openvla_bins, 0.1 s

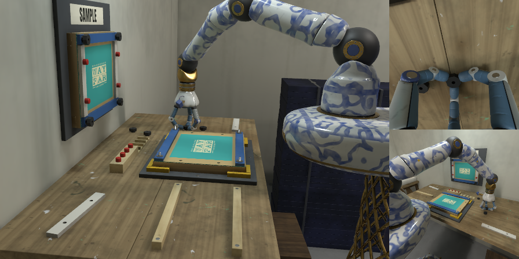R -32 -1 1432, -3 96 27, -70 -21 68, 21, tips 0 -19 132, 16 9 132, -16 10 132. Base. Camera 384, 3 -96 -27

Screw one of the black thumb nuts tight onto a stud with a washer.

129 121 123 128 121 126 11 128 128 128 128 128 128 128 128 128 128 128 128
